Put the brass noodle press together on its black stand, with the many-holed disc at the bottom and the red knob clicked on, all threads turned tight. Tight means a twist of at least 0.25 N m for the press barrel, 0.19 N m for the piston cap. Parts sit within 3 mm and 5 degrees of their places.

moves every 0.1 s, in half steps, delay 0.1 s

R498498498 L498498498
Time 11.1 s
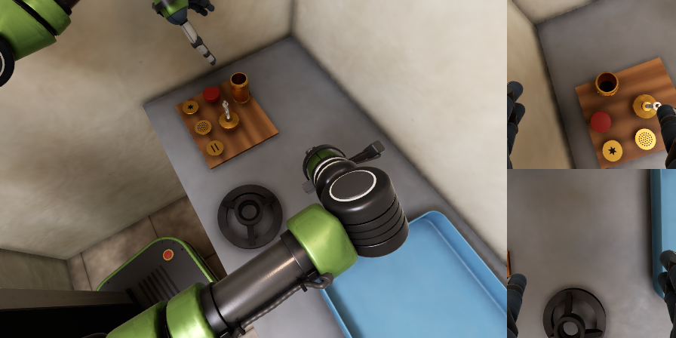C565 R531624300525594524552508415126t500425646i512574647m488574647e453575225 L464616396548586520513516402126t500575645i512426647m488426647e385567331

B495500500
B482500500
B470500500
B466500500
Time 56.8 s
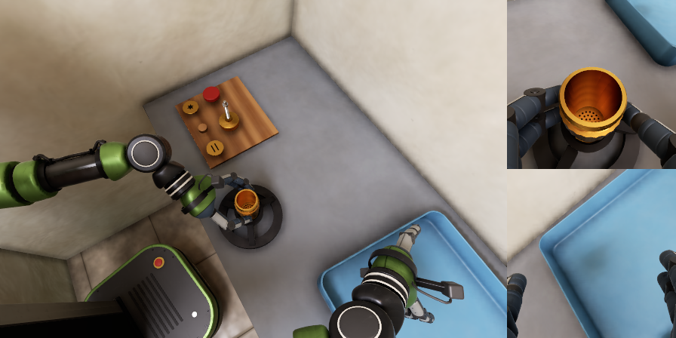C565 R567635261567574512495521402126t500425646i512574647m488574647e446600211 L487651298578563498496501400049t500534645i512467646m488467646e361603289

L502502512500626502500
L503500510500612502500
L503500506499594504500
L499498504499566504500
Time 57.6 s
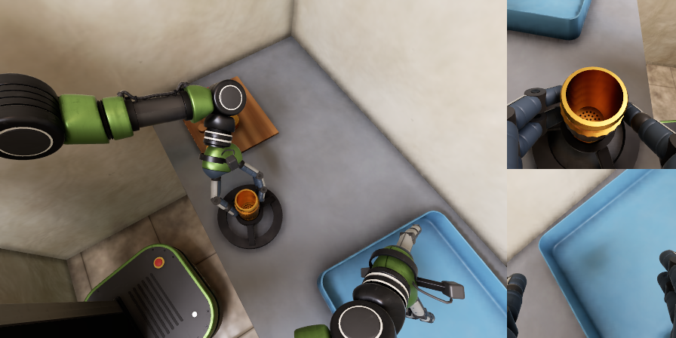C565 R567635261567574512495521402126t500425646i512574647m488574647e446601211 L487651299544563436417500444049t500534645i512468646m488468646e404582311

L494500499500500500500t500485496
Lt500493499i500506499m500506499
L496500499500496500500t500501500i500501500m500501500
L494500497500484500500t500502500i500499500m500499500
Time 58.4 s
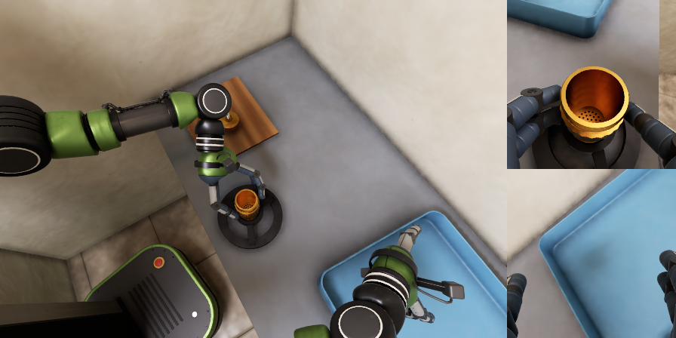C565 R567635261567574512495521402126t500425646i512574647m488574647e446601211 L487651299556564447432500427057t500538645i512464646m488464646e395590307

L492496487498384498500
L494496485498374498500i500499500
L495496489500374498500
L497496492500382498500
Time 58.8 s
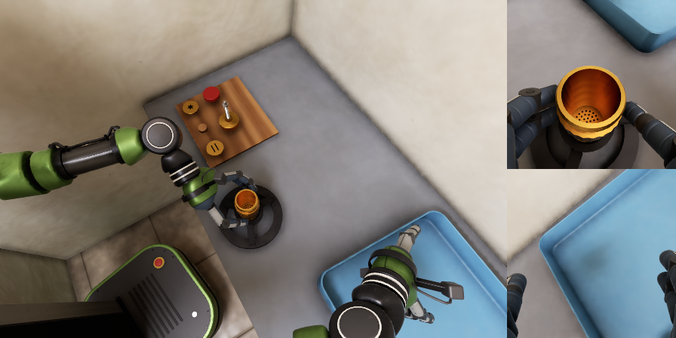C565 R567635261567574512495521402126t500425646i512574647m488574647e446601211 L487651298576564495493500400059t500539645i512463646m488462646e367602292

L499494494501402496500
L501494492501424494500
L503494494501440494500
L501496494501446496500
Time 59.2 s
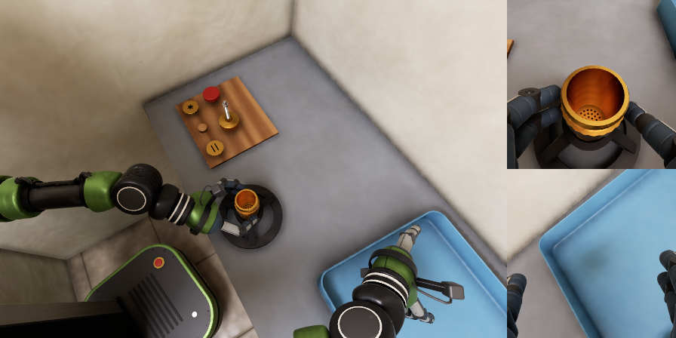C565 R567635261567574512495521402126t500425646i512574647m488574647e446600211 L487651298566564540552501414059t500539645i512463646m488462646e355603286

L501496494500446498500
L501498492500446500500
L503496494500444500500
L503498496500442498500
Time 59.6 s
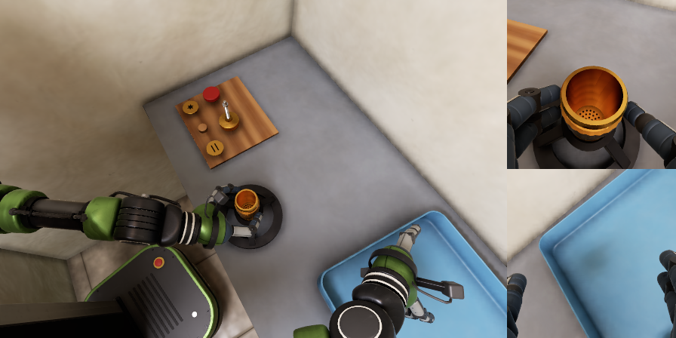C565 R567635261567574512495521402126t500425646i512574647m488574647e446601211 L487651297552563557573501432059t500539645i512463646m488462646e358603286

L504494499500450498500
hold
hold
hold
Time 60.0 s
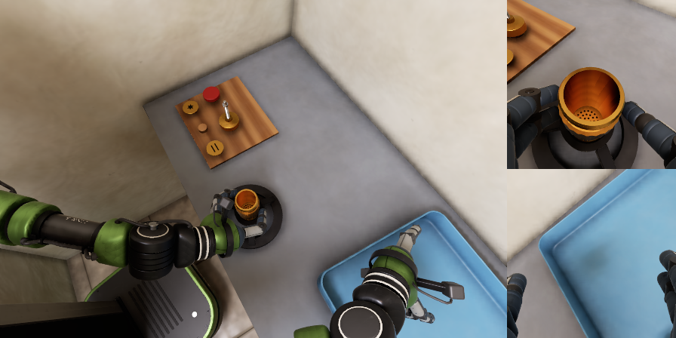C565 R567635261567574512495521402126t500425646i512574647m488574647e446601211 L487650297536563568588500453059t500539645i512463646m488462646e367602283

L496498501
hold
hold
Lt500496500i500504500m500504500
L498498500500502498500t500495500i500505500m500505500
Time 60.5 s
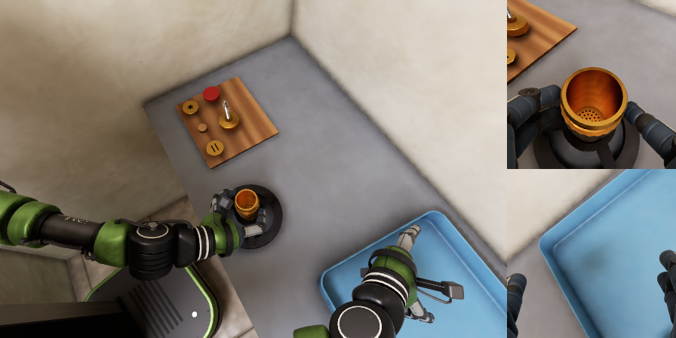C565 R567635261567574512495521402126t500425646i512574647m488574647e446601211 L487650297536563569588500453059t500539645i512463646m488462646e367602283

L498500502500506498500t500495500i500505500
L496500503500514500500t500496500m500503500
L494502503500528500500t500483496i500513498m500513498
L494502503500542500500t500472491i500522495m500522495
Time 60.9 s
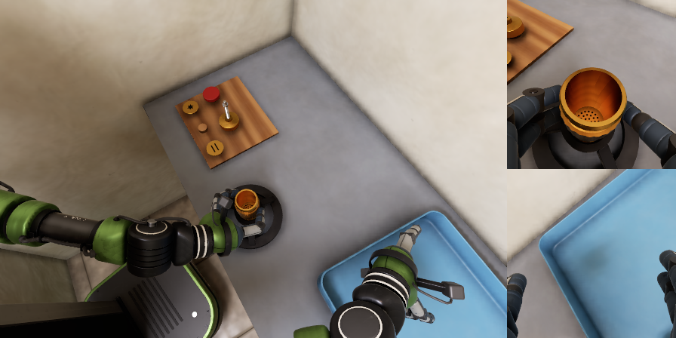C565 R567635261567574512495521402126t500425646i512574647m488574647e446601211 L487650297541563566585500447050t500534645i512467647m488466646e365602284

L493502505500550500500t500471490i500522494m500523494
L491502505500552500500t500474492i500521495m500521495
L491502507500554500500t500478494i500518496m500518496
L491502507500556500500t500481496i500515497m500516497
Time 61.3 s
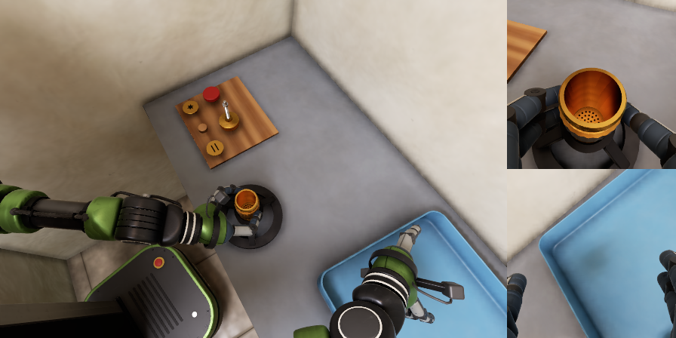C565 R567635261567574512495521402126t500425646i512574647m488574647e446601211 L487651298559563551565501424048t500533645i512468646m488467646e357603286

L493502507500560500500t500483496i500513497m500514497
L493500507498564500500t500484497i500512498m500513498
L495500507498566498500i500511498m500512498
L497502508498576500500t500485497m500511498
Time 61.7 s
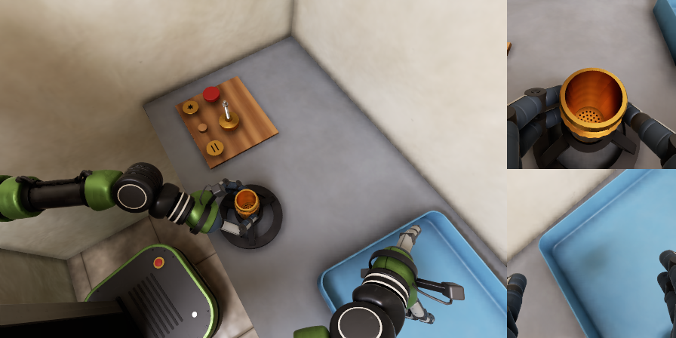C565 R567635261567574512495521402126t500425646i512574647m488574647e446600211 L487651298571564530538500407049t500534645i512468646m488468646e355603287

L499502508500596500500i500510498
L499502510500614500500
L500502512500626500500
L502502512498626500500
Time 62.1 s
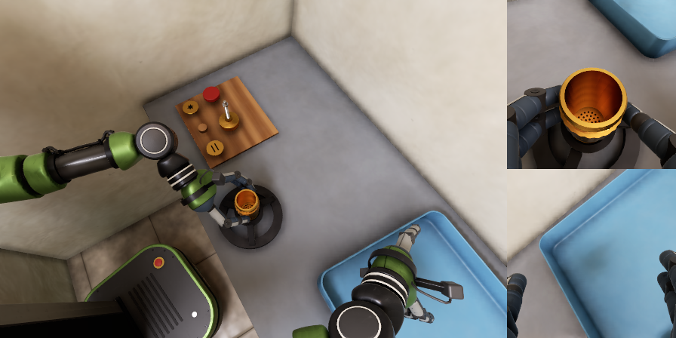C565 R567635261567574512495521402126t500425646i512574647m488574647e446600211 L487651298577563486482501402049t500534645i512468646m488467646e365602291

L503500510500612502500
L503500508499594504500
L501498506499574504500t500484497i500511498m500512498
L499498504500546502500
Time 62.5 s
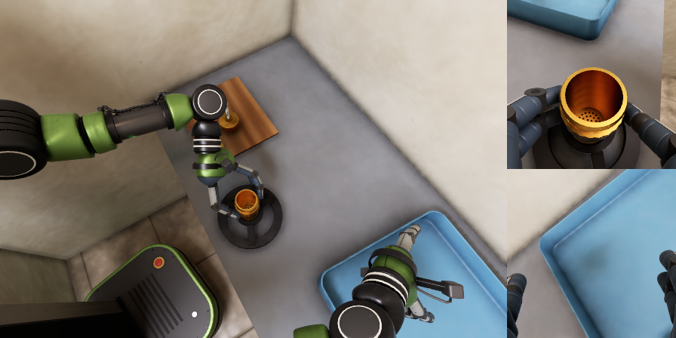C565 R567635261567574512495521402126t500425646i512574647m488574647e446601211 L487651299550562440423500436049t500534645i512468646m488468646e399587309

L498498502502522502500
hold
hold
hold
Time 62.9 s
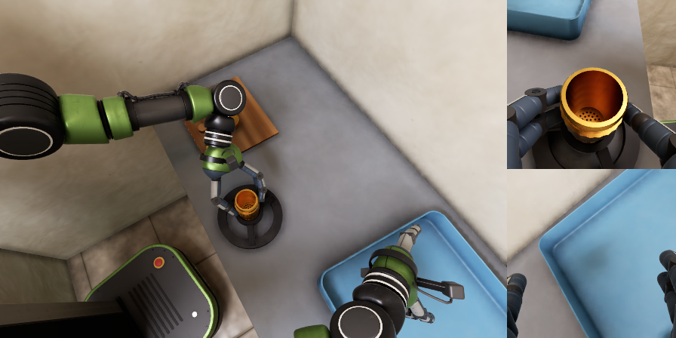C565 R567635261567574512495521402126t500425646i512574647m488574647e446601211 L487651299544563436417500444049t500534645i512468646m488468646e404582311

Lt500489498i500507499m500508499
L496500499500496500500t500498500i500502500m500502500
L496500499500486500500t500501500i500499500m500499500
L494500497500470500500t500502500i500498500m500498500
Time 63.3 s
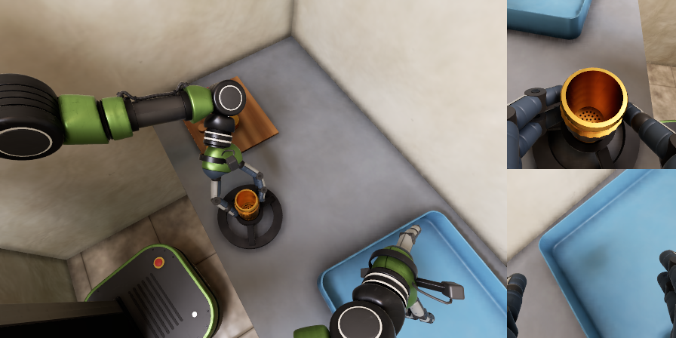C565 R567635261567574512495521402126t500425646i512574647m488574647e446601211 L487651299545563437419500442052t500536645i512467647m488467646e403584311

L493500495500444500500t500503500i500496500m500497500
L491498491500420498500m500497500
L489498489500398498500t500502500
L492496487498384498500
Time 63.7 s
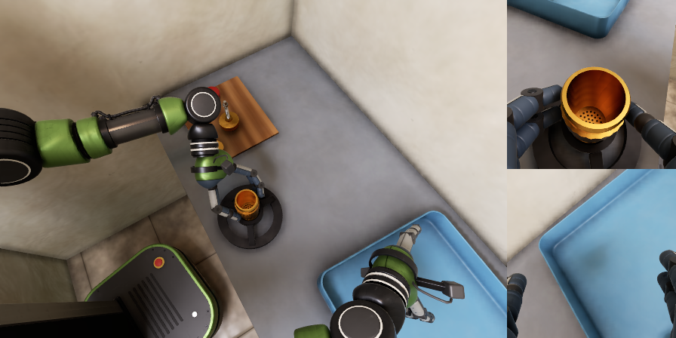C565 R567635261567574512495521402126t500425646i512574647m488574647e446601211 L487651299563564456443501418057t500538645i512464647m488464646e389593304

L492496487498376498500i500498500m500499500
L496496487498376498500m500499500
L495498489500382498500
L499496492501402496500m500499500
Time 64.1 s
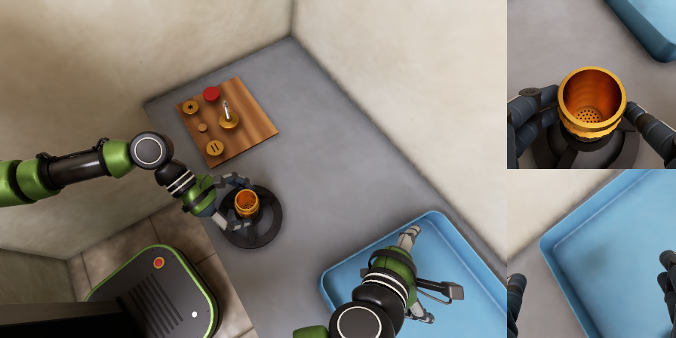C565 R567635261567574512495521402126t500425646i512574647m488574647e446601211 L487651298575565516520501402059t500539645i512463647m488463646e358603288

L499496492501424494500
L501496494501438496500
L501498494500444498500
L501496492500446498500
